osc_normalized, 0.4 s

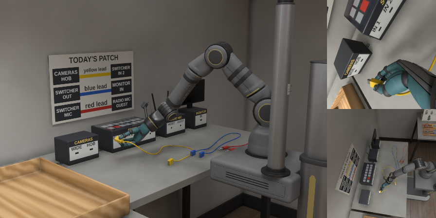R 541 276 101, 30 95 -9, 39 -21 -90, 7, tips 12 30 104, 21 49 105, 6 50 105. Base. Camera -601 1242 522, 67 -71 -20, -73 -69 0

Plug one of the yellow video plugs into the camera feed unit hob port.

[0.243, 0.201, -0.235, 0.295, 0.407, -0.433, 1.00, 0.000, 0.000, 0.000, 0.000, 0.000, 0.000, 0.000, 0.000, 0.000, 0.000, 0.000, 0.000]
